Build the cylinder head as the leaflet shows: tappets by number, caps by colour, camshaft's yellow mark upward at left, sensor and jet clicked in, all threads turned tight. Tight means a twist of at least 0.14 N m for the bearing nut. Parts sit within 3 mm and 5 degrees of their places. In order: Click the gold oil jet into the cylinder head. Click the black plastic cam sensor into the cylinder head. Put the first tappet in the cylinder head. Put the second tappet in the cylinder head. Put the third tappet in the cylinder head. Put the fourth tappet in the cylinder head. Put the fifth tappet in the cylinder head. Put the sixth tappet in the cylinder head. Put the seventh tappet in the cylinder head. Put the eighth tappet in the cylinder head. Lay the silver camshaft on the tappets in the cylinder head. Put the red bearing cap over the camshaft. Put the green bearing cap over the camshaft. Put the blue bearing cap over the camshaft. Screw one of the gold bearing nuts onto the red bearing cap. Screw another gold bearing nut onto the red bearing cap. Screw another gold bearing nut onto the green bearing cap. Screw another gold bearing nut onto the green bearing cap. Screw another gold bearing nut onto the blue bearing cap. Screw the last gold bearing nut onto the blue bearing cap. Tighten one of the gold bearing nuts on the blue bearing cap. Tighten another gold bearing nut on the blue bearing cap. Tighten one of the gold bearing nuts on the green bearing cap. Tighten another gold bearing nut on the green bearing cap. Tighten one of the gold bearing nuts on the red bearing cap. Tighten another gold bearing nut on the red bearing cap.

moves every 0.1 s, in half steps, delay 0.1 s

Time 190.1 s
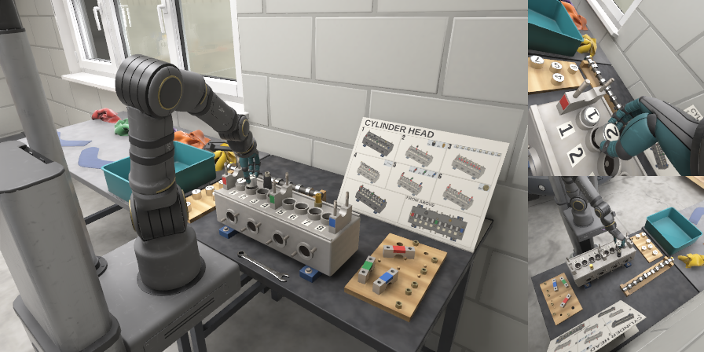C526 R484620497500600500536500593025t512519604i520557606m505557605e452533409

R502510502500500502500
R502510500
R502510500
R502512500
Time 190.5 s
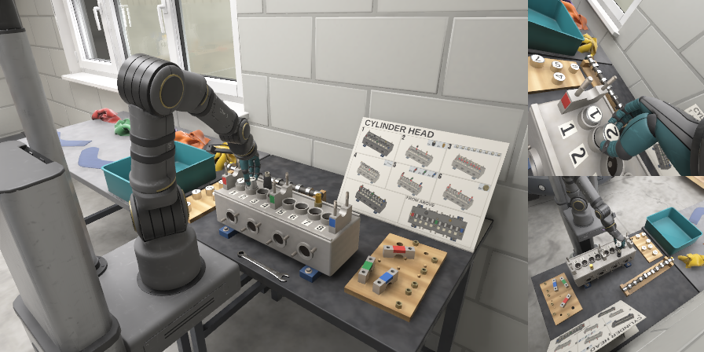C526 R484622497500600500536500593025t512519604i520557606m505557605e452533411

R502512500
R502512500
R502510500
R500508500
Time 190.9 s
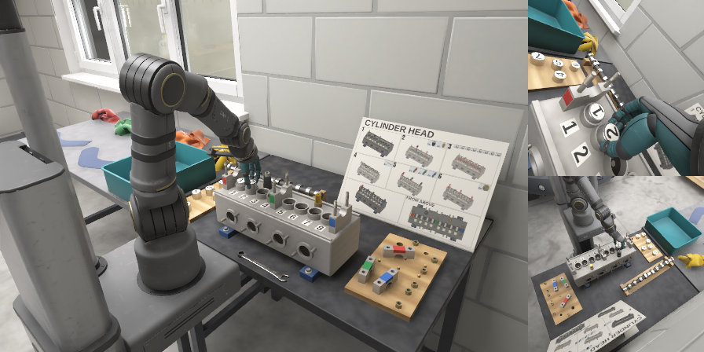C526 R484625497500600500536500593025t512519604i520557606m505557605e453533413

hold
R502502500
hold
hold
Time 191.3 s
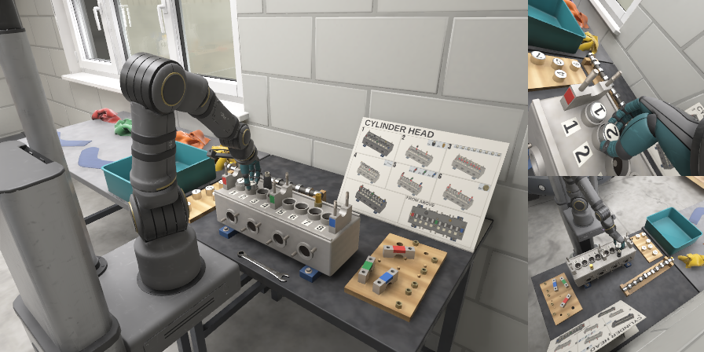C526 R484625497500600500536500593025t512519604i520557606m505557605e453533413

hold
Rt501509498i499495499m500497499
Rt499500500i500499500m500499500
Rt500499500i500501500m500501500
R500498500t500499500i500502500m500502500
